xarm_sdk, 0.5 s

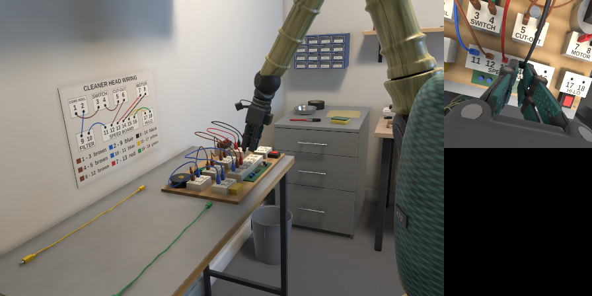R 514 -529 106, 28 -9 -95, -40 -92 -3, 11. Camera 500 701 499, 9 -95 -31, -100 -7 -6
arm.set_servo_cartesian([514.2, -528.9, 106.4, -178.2, -17.2, -24.0])
arm.set_gripper_position(83)

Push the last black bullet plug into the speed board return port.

arm.set_servo_cartesian([514.0, -528.4, 91.8, -178.2, -17.2, -24.0])
arm.set_gripper_position(1)
